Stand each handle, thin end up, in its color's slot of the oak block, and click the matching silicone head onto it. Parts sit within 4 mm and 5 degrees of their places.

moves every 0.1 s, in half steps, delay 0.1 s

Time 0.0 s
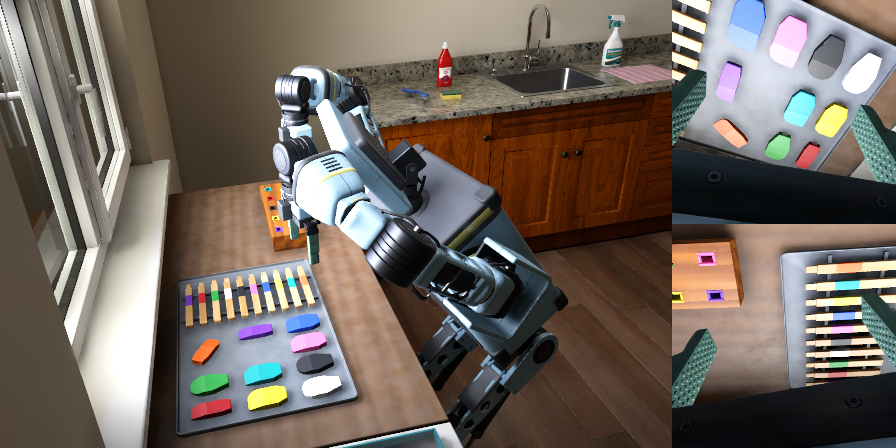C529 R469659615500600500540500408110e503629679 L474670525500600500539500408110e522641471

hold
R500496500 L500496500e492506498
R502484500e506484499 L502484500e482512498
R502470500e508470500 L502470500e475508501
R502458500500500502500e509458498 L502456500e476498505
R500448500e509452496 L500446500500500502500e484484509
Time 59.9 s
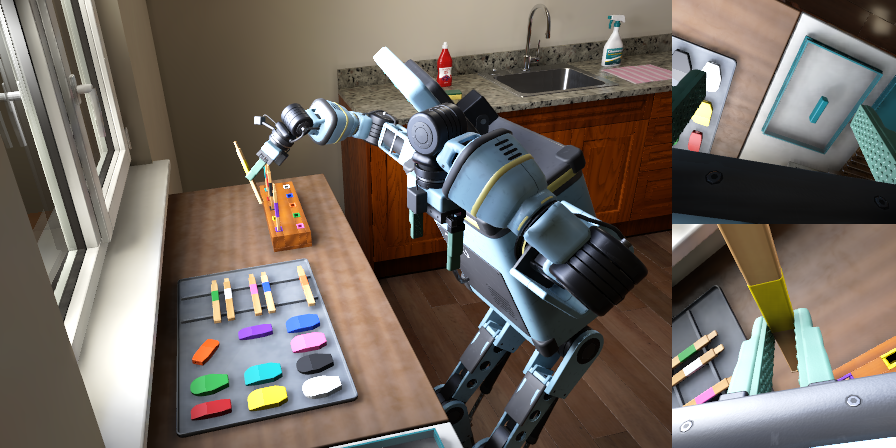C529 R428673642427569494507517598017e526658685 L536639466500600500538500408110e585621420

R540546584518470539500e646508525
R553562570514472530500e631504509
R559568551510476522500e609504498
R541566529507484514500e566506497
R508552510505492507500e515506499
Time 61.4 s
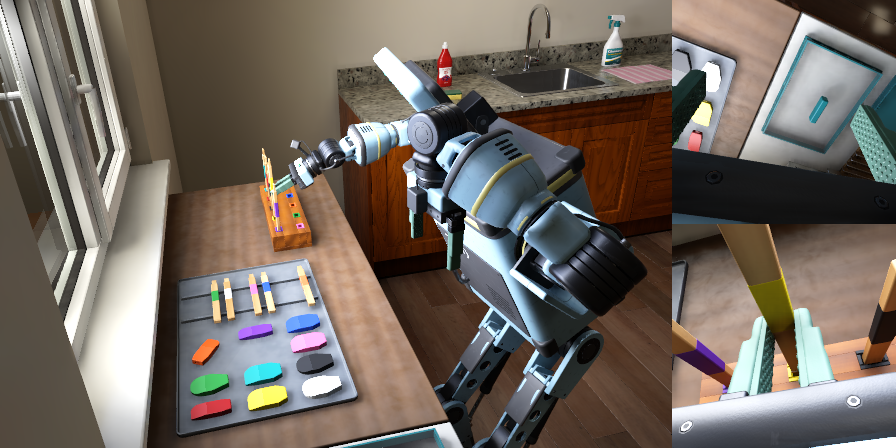C529 R440695661413545481479500598017e562662691 L536639466500600500538500408110e585621420

R500524500
R500518500
R500508500
hold
hold
R500516500
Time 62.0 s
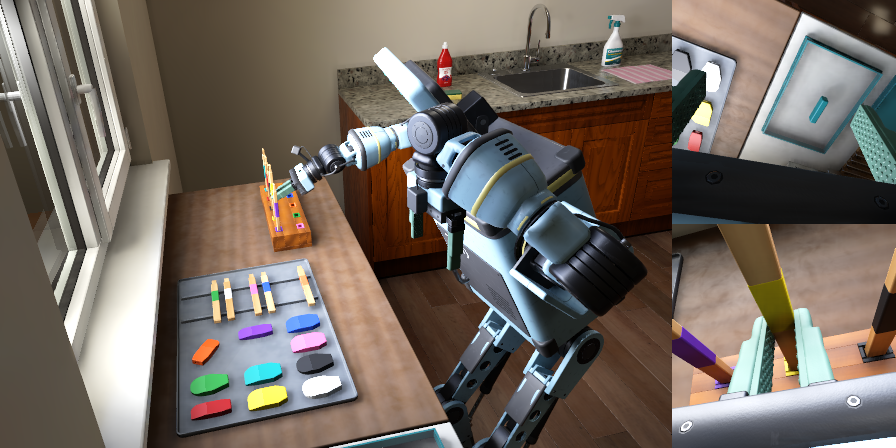C529 R440700661413545481479500598017e562663691 L536639466500600500538500408110e585621420

R500530500
R500532500
R500528500
R500520500
R500514500
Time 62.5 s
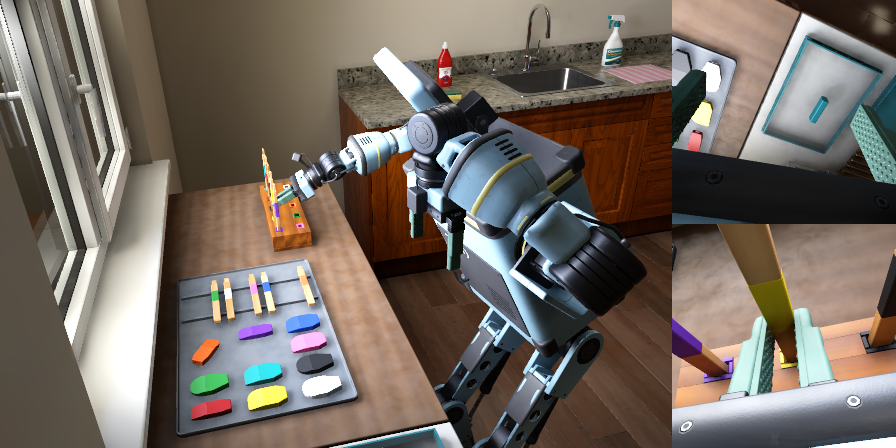C529 R439706661413545481479500598017e561666691 L536639466500600500538500408110e585621420

hold
hold
R500504500
hold
R500504500500498498529
hold
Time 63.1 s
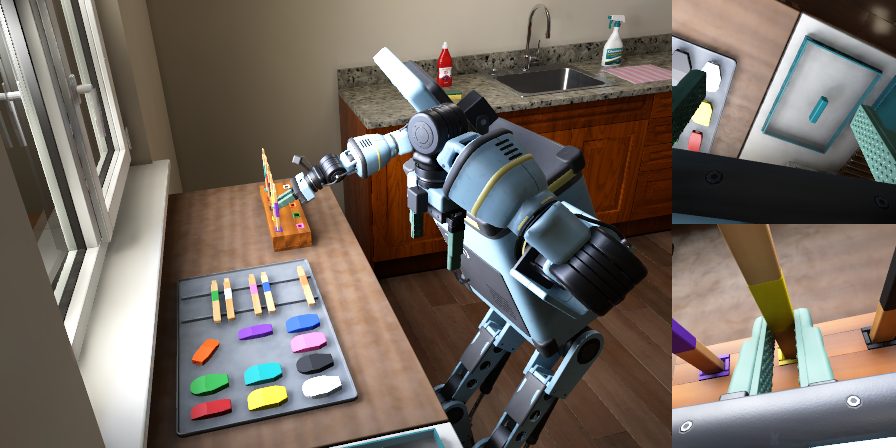C529 R439707661413545481479500598017e561667691 L536639466500600500538500408110e585621420

hold
hold
R504498501
R523488505
R546478504500500498500
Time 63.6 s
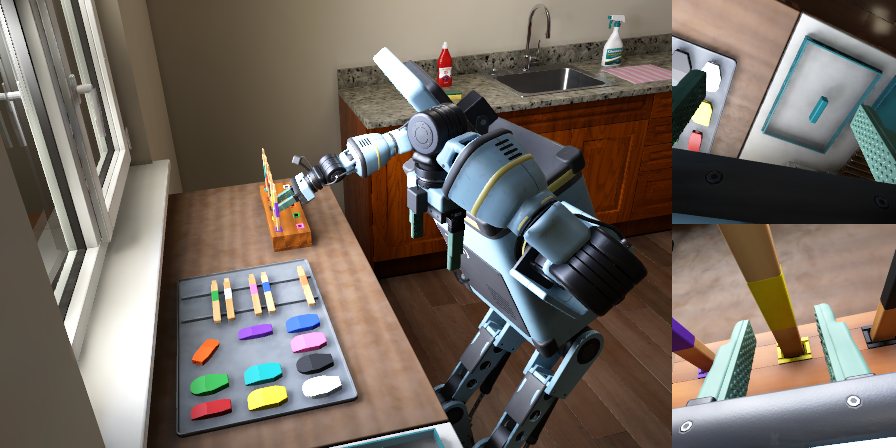C529 R440708661413545480478500598046e561665691 L536639466500600500538500408110e585621420

R561480472503500486500
R561490433506500473500
R546496406507502465500e481498504
R527496389507504458500e430500510
R506490385505506458500e384496508
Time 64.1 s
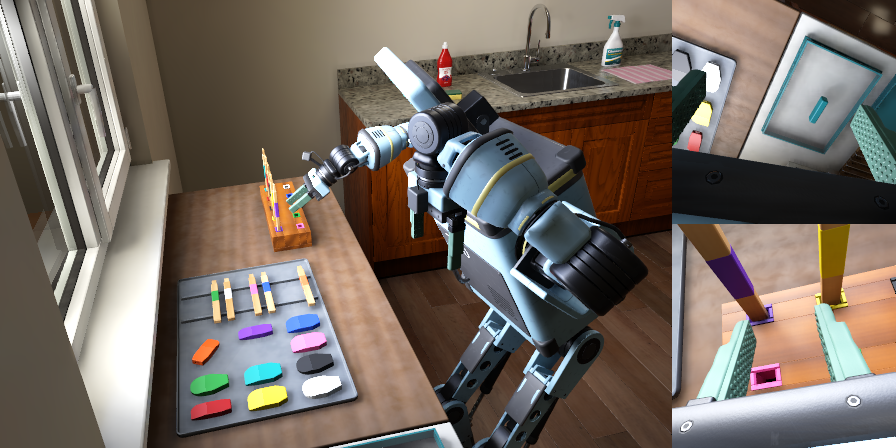C529 R454704650422560483478500598046e567661690 L536639466500600500538500408110e585621420

R491488386502508460500
R472480390500510463500
R454474398497514465500
R438472407495516466500
R426474415494518470500
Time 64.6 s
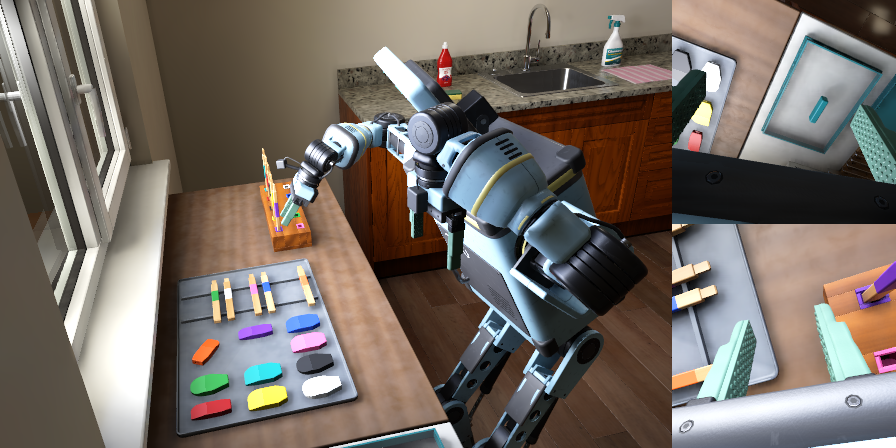C529 R450699620447584489488506599046e528660686 L536639466500600500538500408110e585621420

R420480424494518472500e370488418
R413484429495518474500e384484408
R407494436497518477500e400486403
R406508439497518475500e410492395
R413520447501516478500e421496391
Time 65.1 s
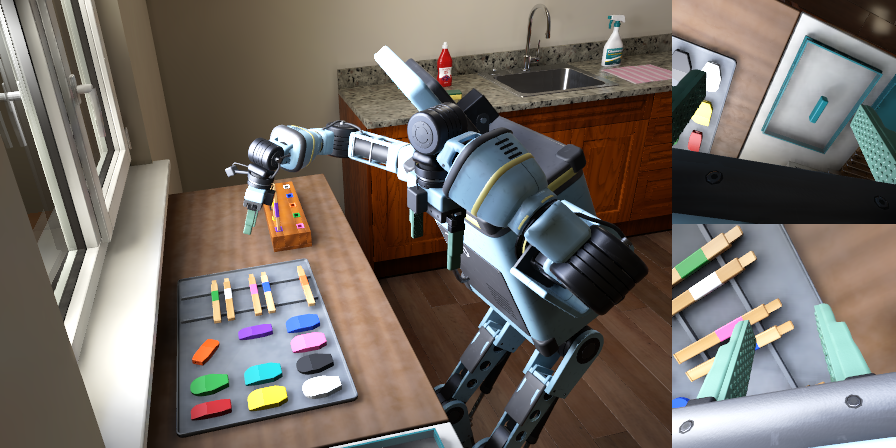C529 R428694599470595491507511599046e493657662 L536639466500600500538500408110e585621420

R420530451502514480500e435500392
R431540457504512482500
R440550463506512483500
R450556467507510485500
R464550476508506489500
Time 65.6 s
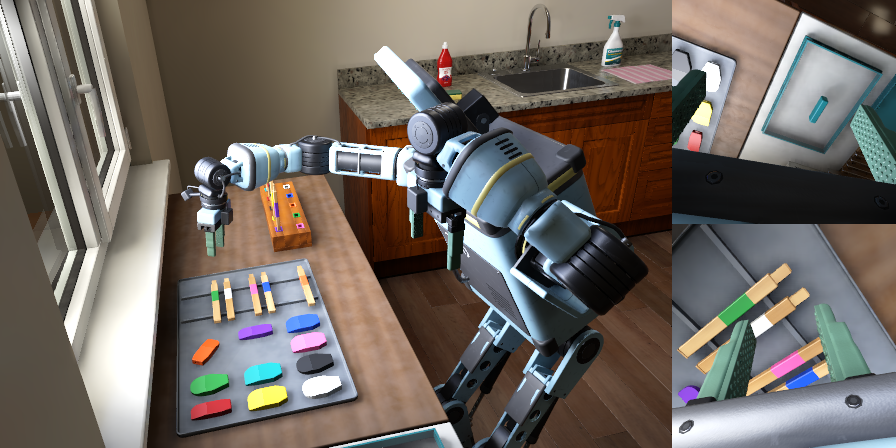C529 R408703586490599496522506597046e476658632 L536639466500600500538500408110e585621420

R479538485506502493500
R491520496
hold
hold
hold
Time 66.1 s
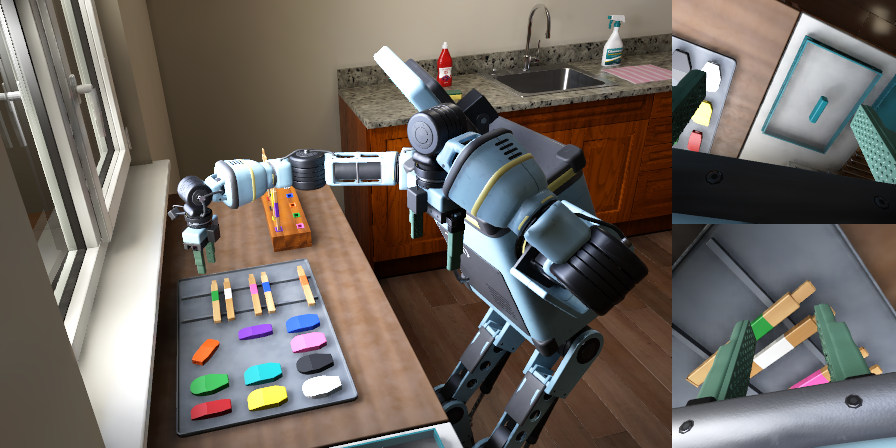C529 R403711582496600499525501597046e473660618 L536639466500600500538500408110e585621420

B500500502
B500502511
B500505525
B500508540
R501498496502500500500 B500510552
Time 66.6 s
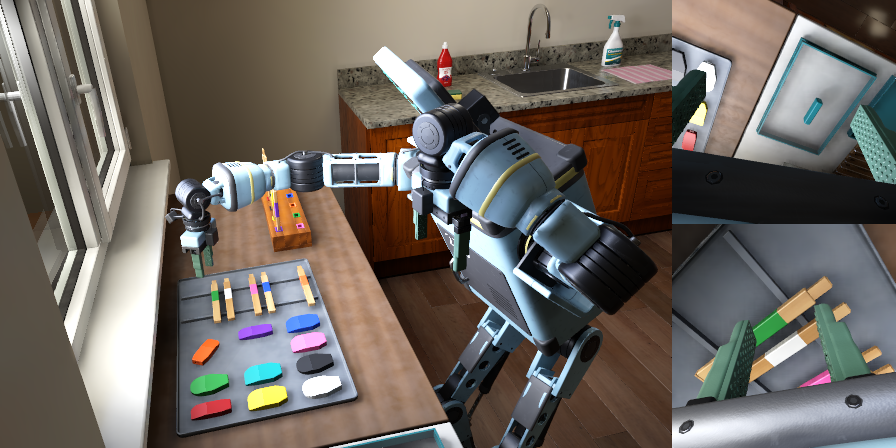C529 R402711575496600499522502598046e471660613 L539639463501600500542499409110e590621419

B499512561
B499514568
B499514571
B499514572
B499514570
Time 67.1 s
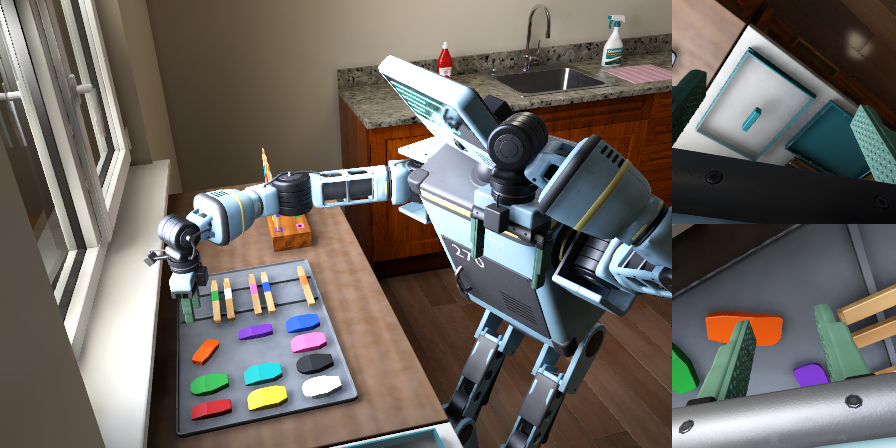C529 R406711523496600499498501600046e465660577 L566639447500600500562500421110e625621416

R500500500 B499513564
B500511555
B500508543
B500506529
B500503515
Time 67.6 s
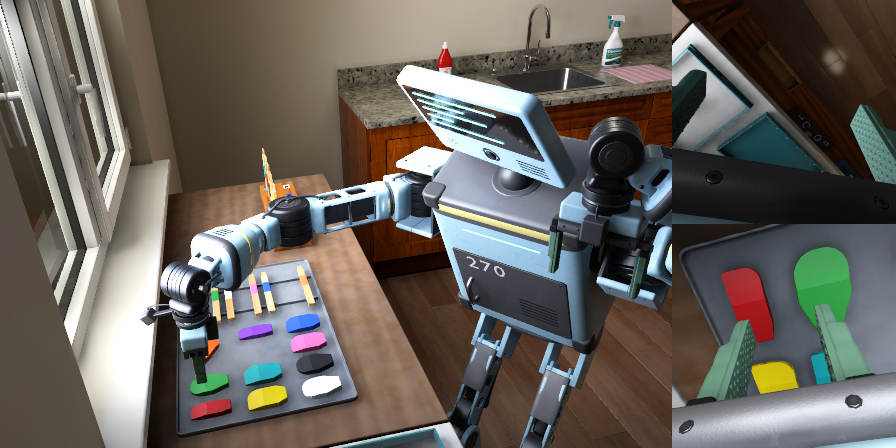C529 R421711476496600498476501597046e466660541 L594639437500600500578500437110e658621421

hold
hold
hold
hold
hold
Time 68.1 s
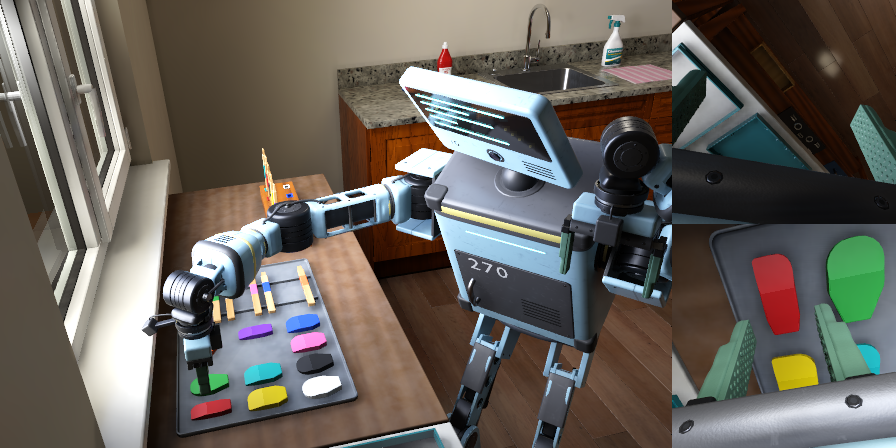C529 R423711471496600498474501596046e467660537 L597639437501600500579500439110e662621422

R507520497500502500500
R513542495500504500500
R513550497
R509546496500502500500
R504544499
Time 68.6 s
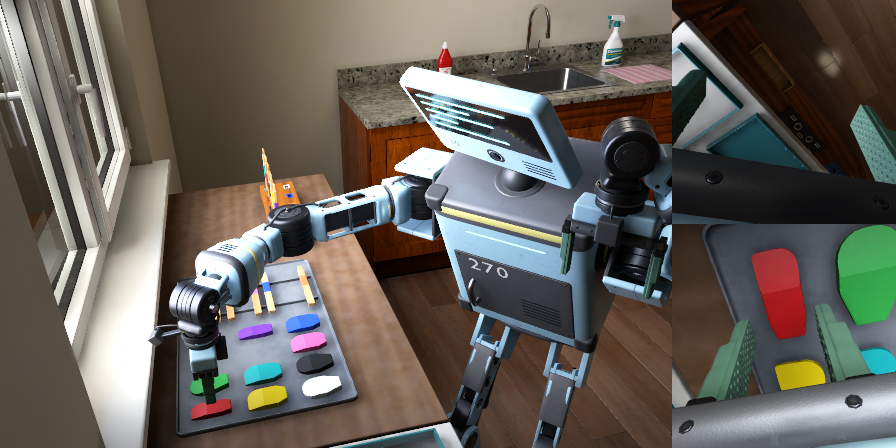C529 R426718470496600498475501597046e467664538 L597639437500600500579500439110e662621422

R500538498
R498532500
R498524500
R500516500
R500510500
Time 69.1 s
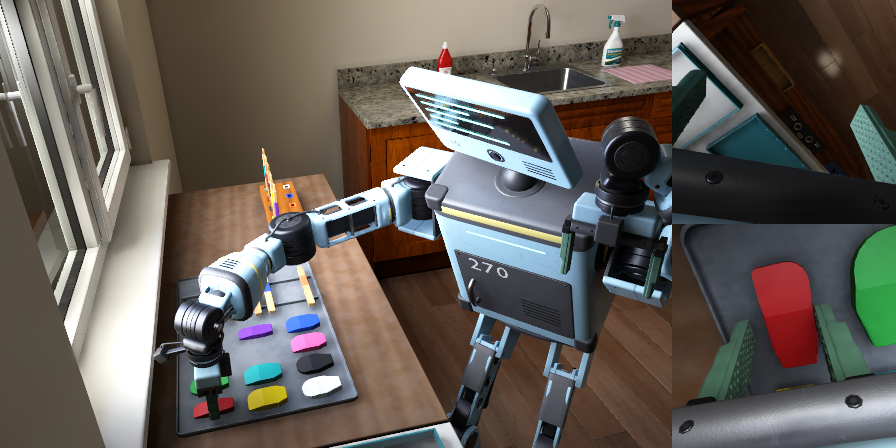C529 R426727470496600498476501597046e467668537 L597639437500600500579500439110e662621422

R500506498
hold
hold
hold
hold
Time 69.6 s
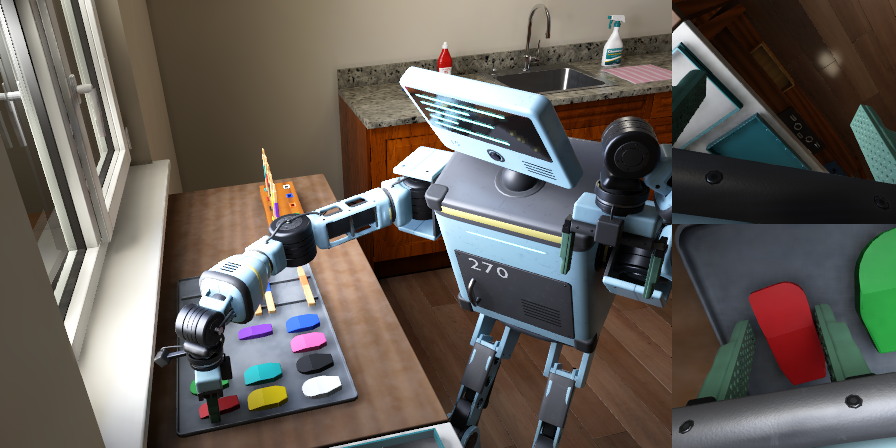C529 R426729470496600498476501597046e467669537 L597639437500600500579500439110e662621422

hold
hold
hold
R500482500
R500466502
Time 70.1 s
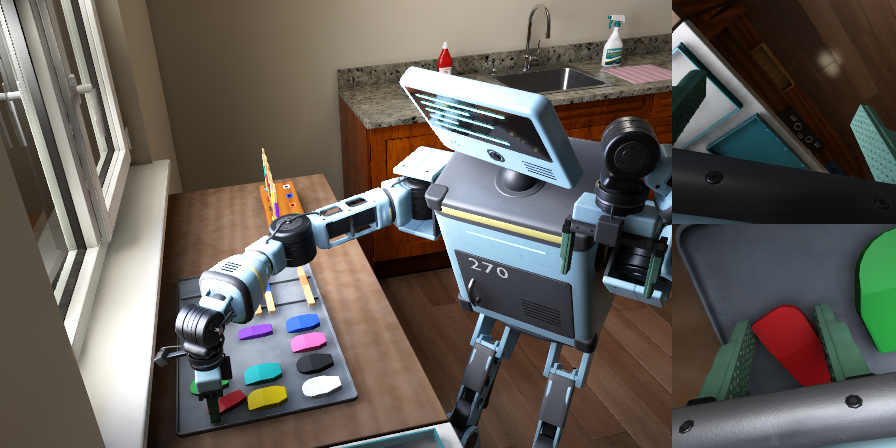C529 R426729470496600498476501597046e467669537 L597639437500600500579500439110e662621422

R500464500
R500474500
R498484500
hold
hold
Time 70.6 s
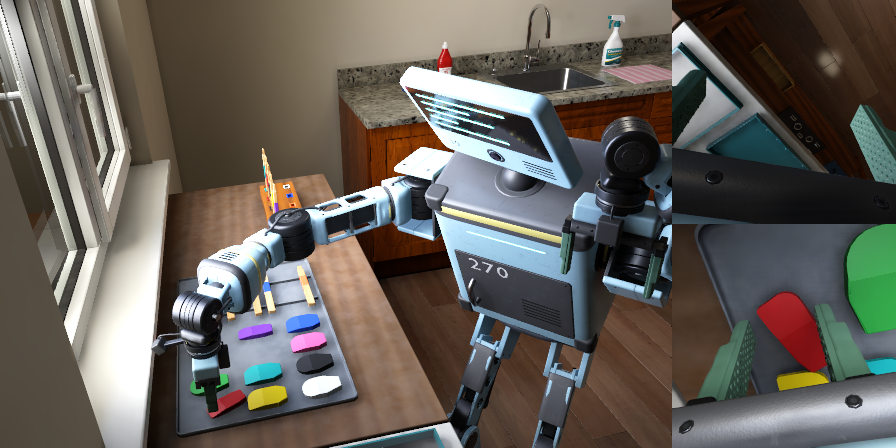C529 R426721470496600498476501597046e467665537 L597639437500600500579500439110e662621422

hold
R510484502503480495500
R519466506507460487500
R517450508508448483500
R513452507508448483500
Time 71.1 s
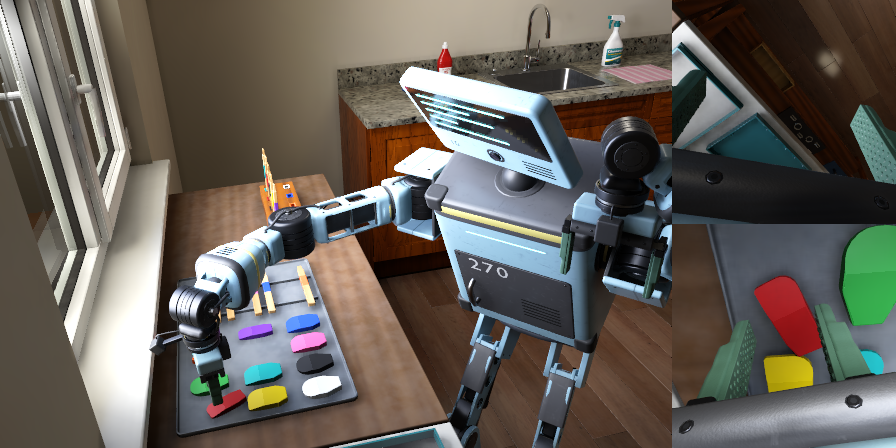C529 R428717471502600501457500590046e467664536 L597639437500600500579500439110e662621422

R509486506504464489500
R507522504503486495500
R503528505
R500510500500500500500
hold
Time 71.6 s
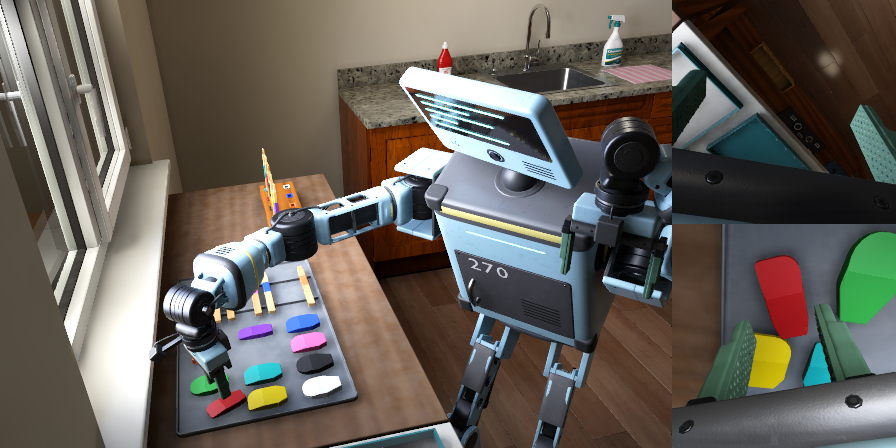C529 R430716472508599506439500579046e469663532 L597639437501600500579500439110e662621422

hold
R505510505
R511520508
R511526508500500502500
R507526506
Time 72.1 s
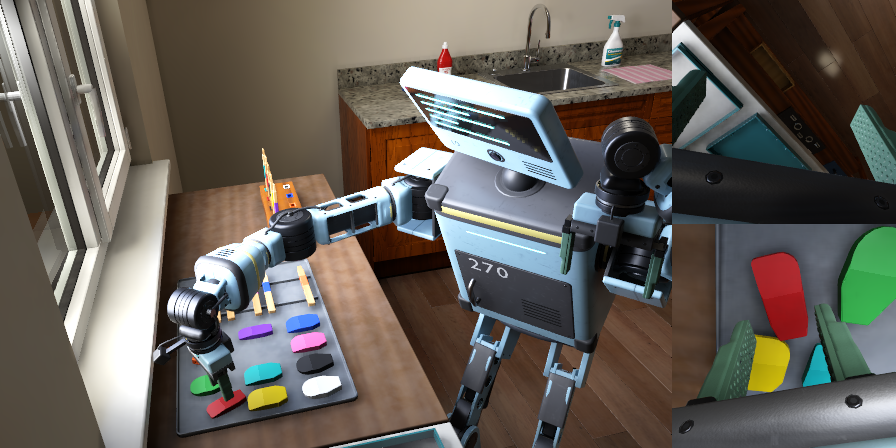C529 R431719473508600506439500579046e468664535 L597639437500600500579500439110e662621422

R505530505
R504534501
R502530500
R502524502
R502518502
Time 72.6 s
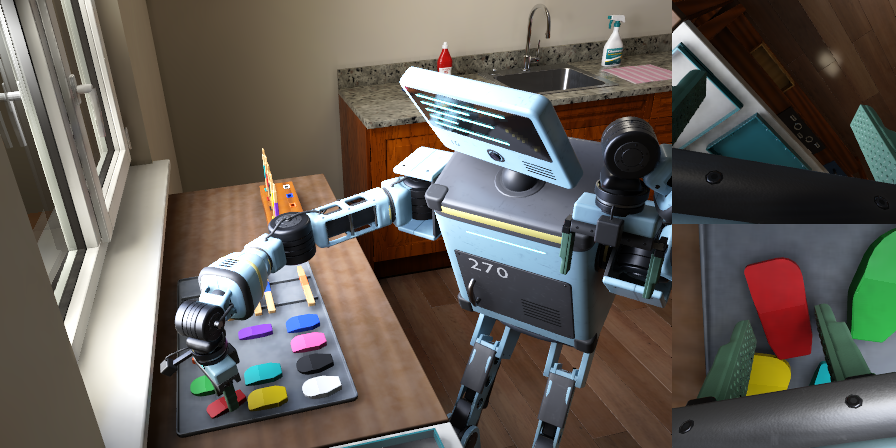C529 R432727474507600506439500579046e467668537 L597639437500600500579500439110e662621422

R502512500
hold
hold
hold
R500500500500500500460
R500500500500500500460
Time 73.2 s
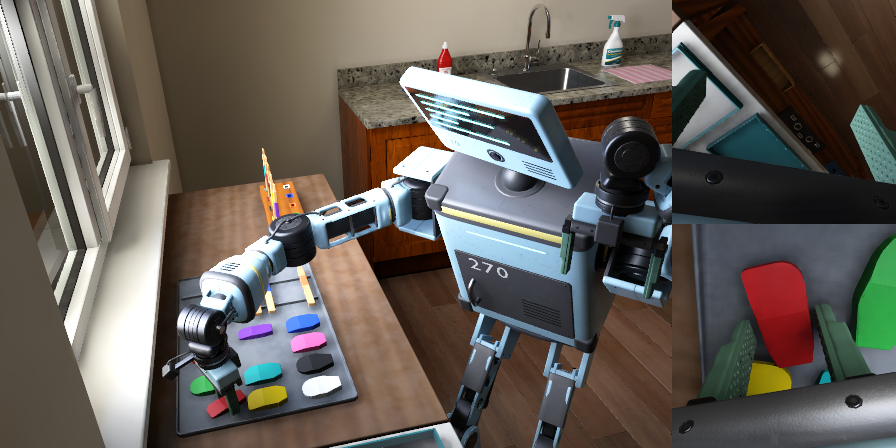C529 R433729474507600506439500579046e467669538 L597639437500600500579500439110e662621422

R500500500500500500462
hold
R500484500
R500456500
R499440522498502500500
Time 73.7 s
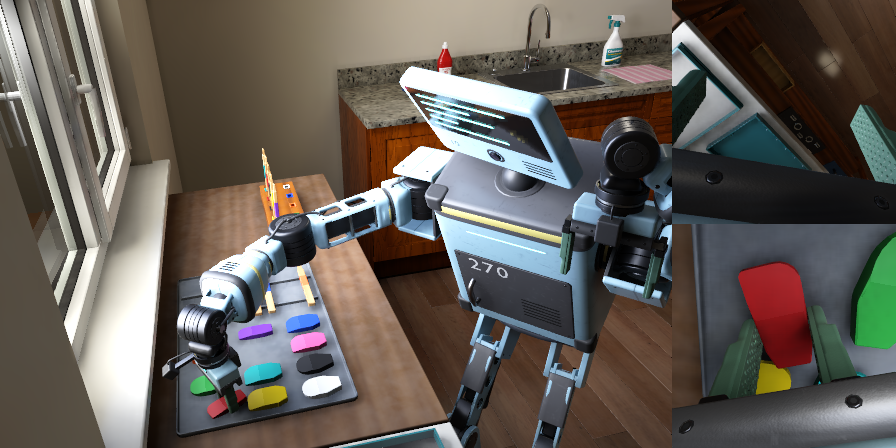C529 R433728474507600506439500579035e467669538 L597639437501600500579500439110e662621422

R501450564496502499500
R503462595494500499500
R503466613493500496500
R504468619491502496500
R503470621491502496500
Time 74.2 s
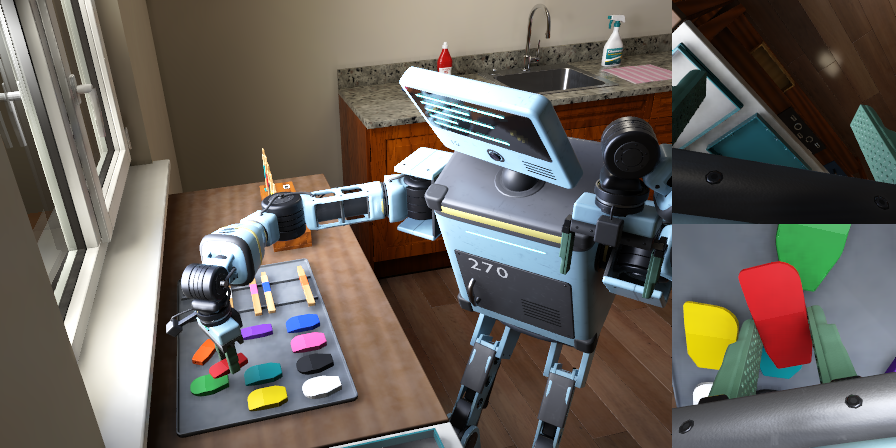C529 R433715492507600501439504579035e461664562 L597639437500600500579500439110e662621422

R503470621490500498500
R501470621490500498500
R499468620490502500500
R499468622490502500500
R499468622487502501500
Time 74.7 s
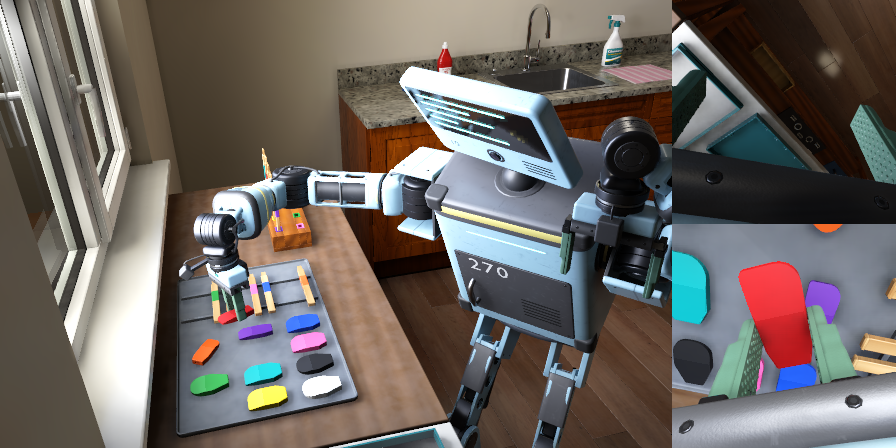C529 R433707525508599491440512579035e465662597 L597639437500600500579500439110e662621422

R497470620487502501500
R498470618487502501500
R497470620487504503500e567494588
R495468620485504505500e573502581
R496470618484504507500e570506568
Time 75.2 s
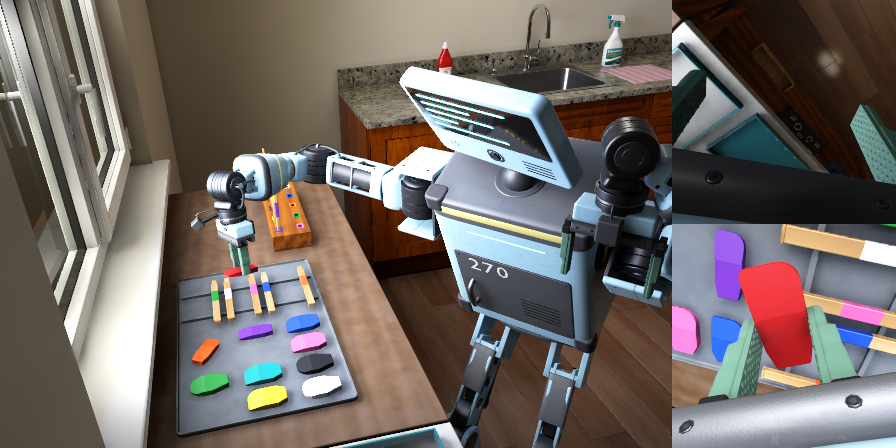C529 R432698558505598479442520579035e481659625 L597639437500600500579500439110e662621422

R494470617484504507500e571508560
R493470619484504509500e567508551
R493468619483504511500e566510545
R493468619483506515500e562510537
R494470617485508515500e550518527
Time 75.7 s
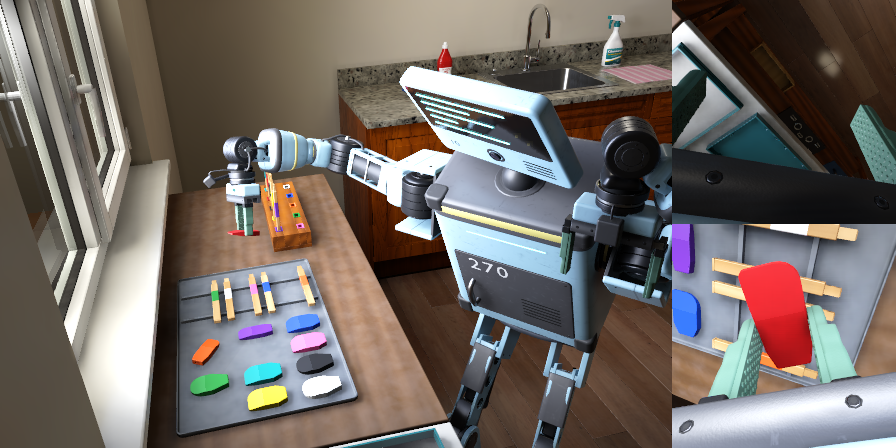C529 R430690590496593463443528577035e500661641 L597639437500600500579500439110e662621422

R491468619484508517500
R491468619482510519500
R491468619483510523500
R493468619484512525500
R494468617484514527500e519512508
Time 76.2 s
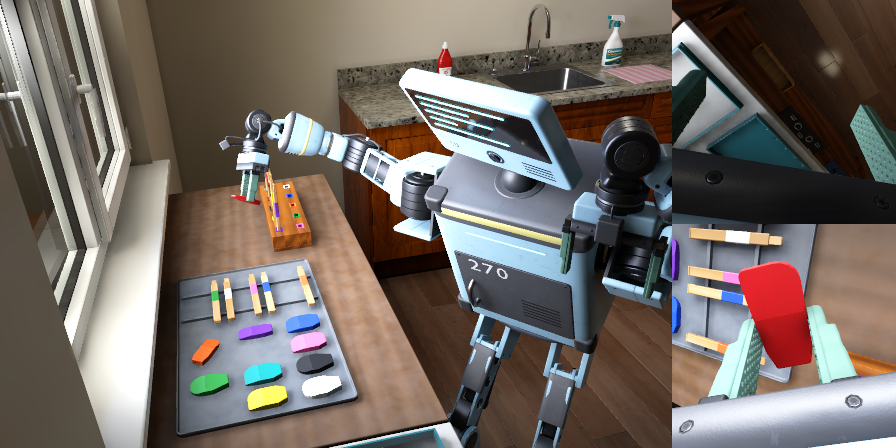C529 R427681623477583450444531577035e512664647 L597639437500600500579500439110e662621422

R493466619486516530500e516514503
R495468622487518534500
R496468624490520537500
R500466625494524540500
R504464626495528542500
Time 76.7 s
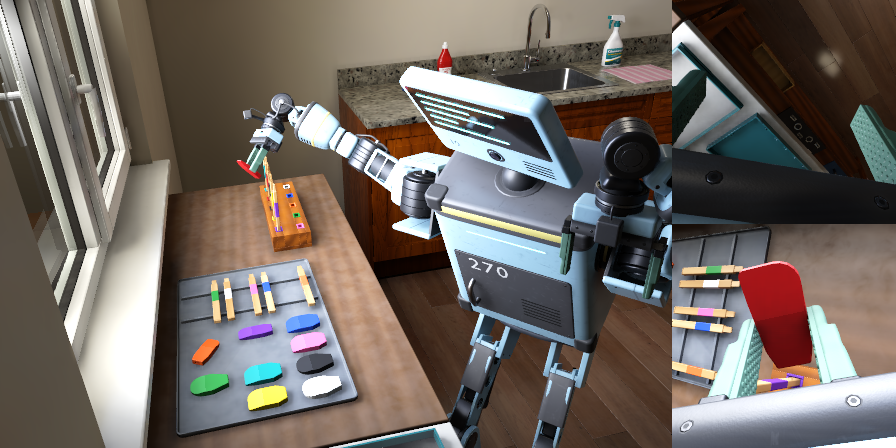C529 R426673656447565445447526581035e516666648 L597639437501600500579500439110e662621422

R511464625501534545500
R517466624507538546500
R525470624511540543500
R523482605515538536500e530540504
R503510556510524520500e515542497
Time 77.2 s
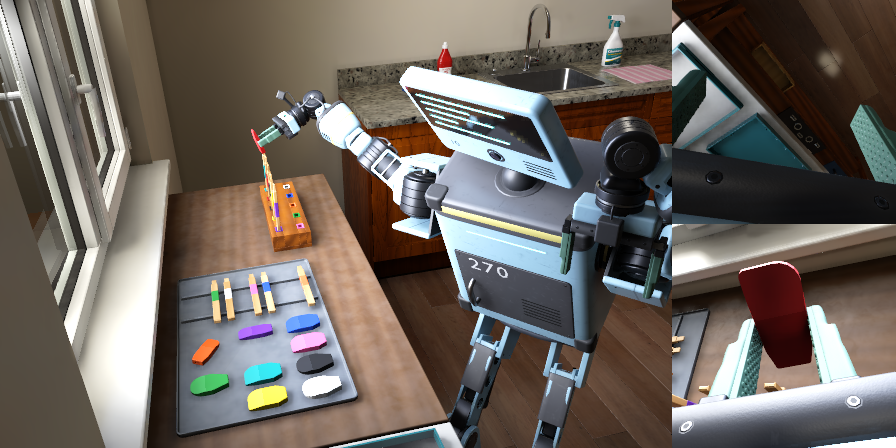C529 R430664691412536468468506595035e523669650 L597639437500600500579500439110e662621422

R483528513e495528495
R484522499
R495508497
R500500498
hold
